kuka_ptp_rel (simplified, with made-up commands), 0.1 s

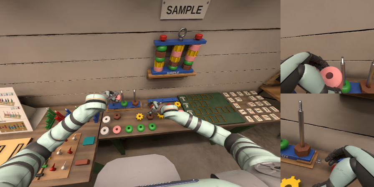R joints 22 42 -46 112 30 -60 105, 450 -108 67, 13 56 -82, 98 -22 1, 57, tips 12 4 104, 17 74 105, 3 74 105. L joints 32 34 -37 123 44 -104 132, 471 100 187, 29 -50 -82, -86 -50 0, 44, tips 13 -10 105, 18 -66 105, 3 -67 105. Torso joints 354. Base. Head -6 46. Camera 89 -9 634, 67 -7 -74, -10 -99 0

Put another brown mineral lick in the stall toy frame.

R: PTP_REL {A1 -0.62, A2 2.83, A3 -0.80, A4 0.44, A5 0.94, A6 3.91, A7 -2.71}
L: PTP_REL {A1 1.38, A2 1.21, A3 1.95, A4 -2.09, A5 1.95, A6 0.81, A7 -1.20}
L: GRIP(29.4)
